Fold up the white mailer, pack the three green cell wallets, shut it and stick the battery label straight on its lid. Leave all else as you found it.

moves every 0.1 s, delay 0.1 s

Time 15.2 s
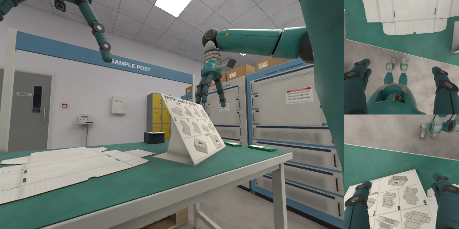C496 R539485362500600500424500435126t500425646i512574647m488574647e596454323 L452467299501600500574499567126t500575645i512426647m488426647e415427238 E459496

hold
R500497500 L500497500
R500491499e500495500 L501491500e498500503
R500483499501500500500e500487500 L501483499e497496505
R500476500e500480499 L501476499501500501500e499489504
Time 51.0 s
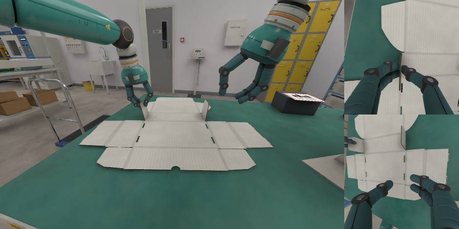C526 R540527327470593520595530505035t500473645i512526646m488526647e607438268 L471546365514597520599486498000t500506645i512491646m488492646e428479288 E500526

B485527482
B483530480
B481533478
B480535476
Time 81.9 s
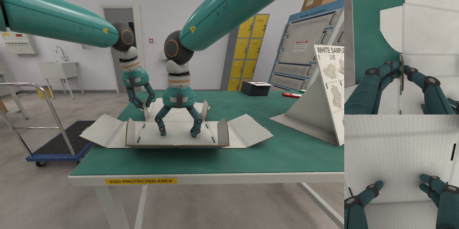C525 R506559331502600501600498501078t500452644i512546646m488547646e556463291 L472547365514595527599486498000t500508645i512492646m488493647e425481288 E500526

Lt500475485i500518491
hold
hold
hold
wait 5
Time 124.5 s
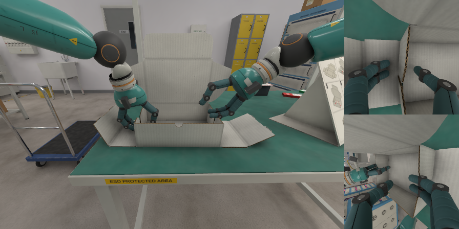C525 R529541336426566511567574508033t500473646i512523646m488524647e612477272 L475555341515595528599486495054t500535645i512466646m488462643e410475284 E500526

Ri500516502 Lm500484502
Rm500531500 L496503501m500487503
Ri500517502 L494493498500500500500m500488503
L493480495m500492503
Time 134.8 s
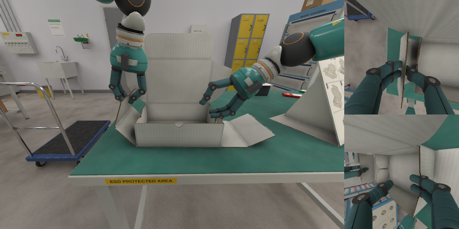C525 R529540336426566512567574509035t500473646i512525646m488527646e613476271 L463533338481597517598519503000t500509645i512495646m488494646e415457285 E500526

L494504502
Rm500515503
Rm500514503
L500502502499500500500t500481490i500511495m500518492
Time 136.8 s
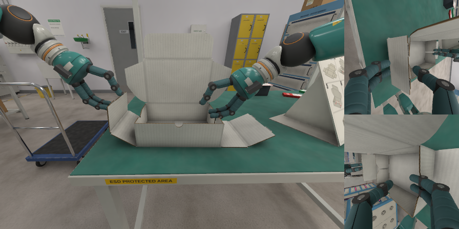C525 R529540336426566512567574509035t500473646i512525647m488526647e613476272 L453531338569571512572432488047t500532646i512468646m488468647e383477264 E500526

L484507502500501495500
L485514501500501497500
L488520501
L492521502
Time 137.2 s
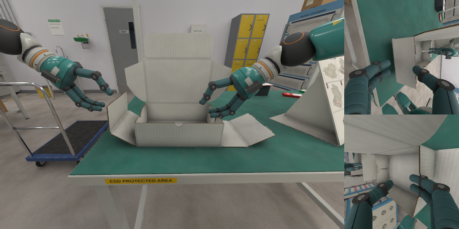C525 R529540336426566512567574509035t500473646i512525647m488526647e613476272 L446534338574566511567427487047t500532646i512468646m488468647e382481262 E500526

L496514502
Ri500525501 L499506502
hold
hold
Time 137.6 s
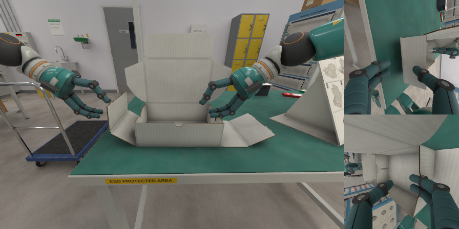C525 R529540336426566512567574509035t500473646i512525646m488526647e613476272 L444538338574566511567427487047t500532646i512468646m488468647e382483262 E500526

L506508501499500499500
Ri500525502 L512514501499500498500
L516516501
L517513502500500498500
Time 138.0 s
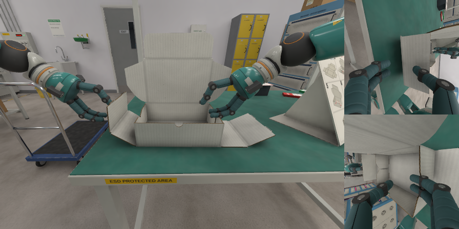C525 R529540336426566512567574509035t500473646i512525646m488526647e613476271 L449542338576565511565426487047t500532646i512468646m488468647e384486264 E500526

L519511501501501498500
L520508502502500499500
L520505502502500500500
L519503503502500500500
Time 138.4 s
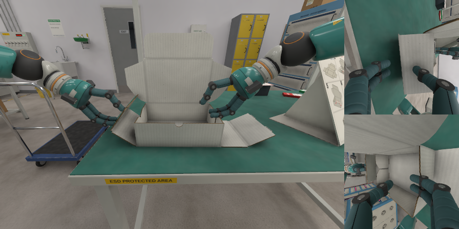C525 R529540336426566512567574509035t500473646i512525646m488526647e613476272 L457545338577563512564425485047t500532646i512468646m488468647e386489265 E500526

L516500504502500500500
L514498504502500501500
L513497504502499503500
L513497504503499504500
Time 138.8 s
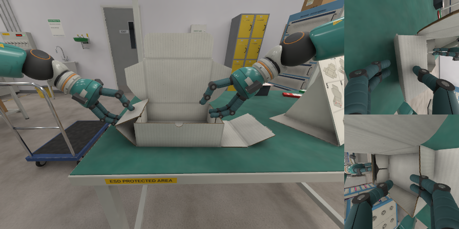C525 R529540336426566512567574509035t500473646i512525646m488526647e613476272 L463544339576564514565426483047t500532645i512468646m488468647e388488267 E500526

L512498503503499505500
Rm500512502 L512499502504498507500t500501500
L513498502504497510500e503477507
L515497501504497512500e507470511
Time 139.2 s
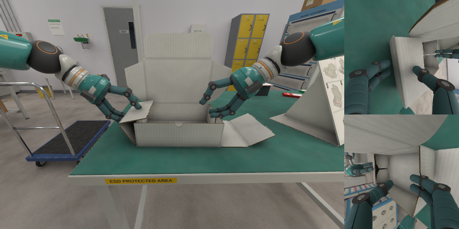C525 R529540336426566512567574509035t500473646i512525647m488526647e613476272 L468543340568570520573435481048t500533645i512468646m488468647e389482269 E500526

L516496502506495516500e512464514
L517497502506494519500e519461518
L519498503505493521500
Ri500524503 L518502504505491523500
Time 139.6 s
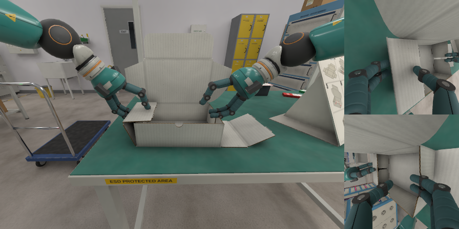C525 R529540336426566512567574509035t500473646i512526647m488525647e613476272 L475542340546583531589458483049t500533645i512467646m488468647e397466277 E500526

L514504506505490522500
Rm500512501 L510507506505491519500t500499500i500502500
L505506505503495512500
Ri500524501 L502503503501498505500
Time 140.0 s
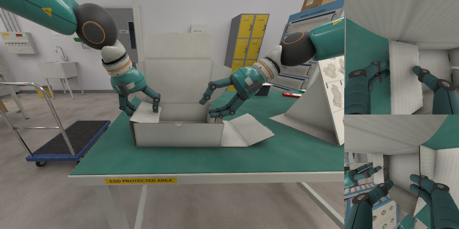C525 R529540336426566512567574509034t500473646i512525648m488525647e613476272 L478543342519589541598483492049t500533645i512468646m488468647e410460284 E500526

hold
L500502502i500502500
Rm500513502 Lt500497500i500501500m500503499
L503505503502498504500t500495500m500506500
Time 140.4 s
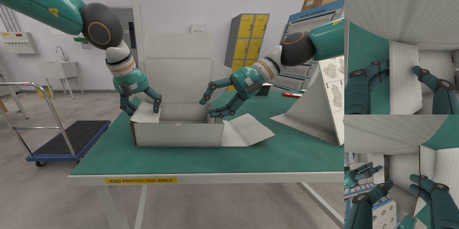C525 R529540336426566512567574509034t500473646i512525648m488525646e613476272 L478543342518589541598484492048t500533645i512468647m488468647e410460284 E500526

Rm500514502 L506509505505496508500i500499500
L506510504506496508500t500499500i500502500m500501500
Ri500524501 L504511503507496507500t500494498i500506499m500505498
Ri500524500 L502511502508497506500t500489497i500511498m500510497
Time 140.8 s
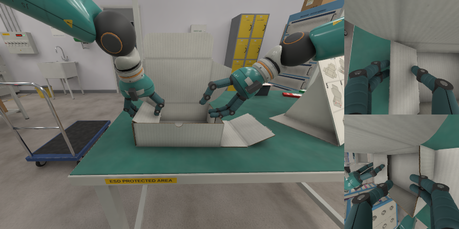C525 R529540336426566512567574509035t500473646i512525648m488525647e613476272 L480546343505587550600496497042t500529645i512469646m488470647e417462286 E500526

L500511501508497504500t500487496i500511497m500512497
L500510501508498502500t500488497i500512498m500513498
Ri500524501m500514502 L500510500507500501500t500491498i500511498m500513498
L501509499507500500500t500493499i500511499m500513498
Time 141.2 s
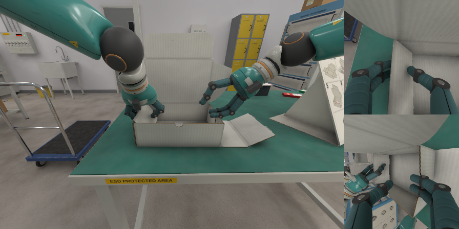C525 R529540336426566512567574509035t500473646i512526646m488525647e613476272 L478549343499580560600501500024t500518642i512477645m488477645e419465287 E500526

L501508499506500499500t500494499i500511498m500512497e499507499
L501507500504501499500t500494499i500510498m500512498e499505499
Rm500514502 L500507500503501499500e498504499
Lm500510498e498504500
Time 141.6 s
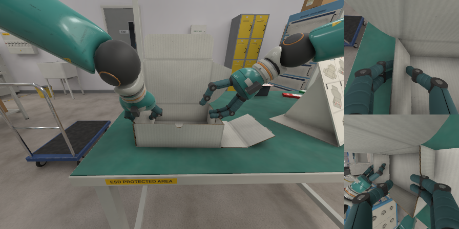C525 R529541336426566512567574509035t500473646i512526646m488525647e613476272 L477550343500574567600501500020t500517643i512480645m488480645e418467287 E500526

Ri500523502 Lt500493498
hold
Ri500522502
Rm500514501 Lt500494498
R500513498497499500500 L498505501
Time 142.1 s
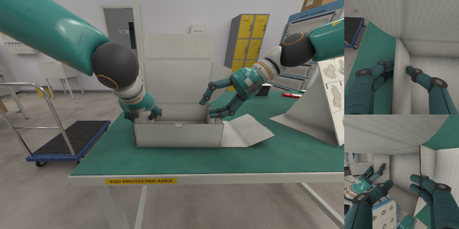C525 R529540336426566512567574509035t500473646i512526646m488525647e613476272 L477550343500574567600500500019t500517643i512480645m488481645e418467287 E500526

R499507499498499499500 L493504501t500495498i500506499m500508498
R497499499 L493504501t500492498i500508499m500510498
R496492499i500518501 Li500506499m500507498
R497481500i500512501m500505501 L495504501t500490497i500504499m500505499
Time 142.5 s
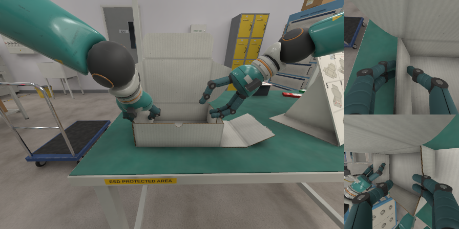C526 R529538336427568511569572508046t500473646i512538649m488536648e612474272 L476549343501574567600500499018t500519644i512484645m488484645e415467286 E500526

R499471501i500498500m500493500 L495504500t500489497i500504499m500506499
R500477500i500484499m500489499
Ri500482498m500489499 Li500506498m500507498
Ri500486498m500493499 L498505500
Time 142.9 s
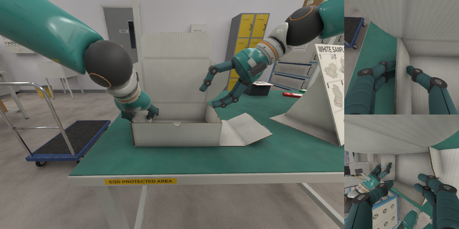C526 R528529335427567510568573508043t500473646i512536648m488531648e613469271 L475549343500574567600500499018t500518645i512483645m488483646e415467285 E500526

Lt500489496i500507498m500509498
hold
hold
Ri500499500
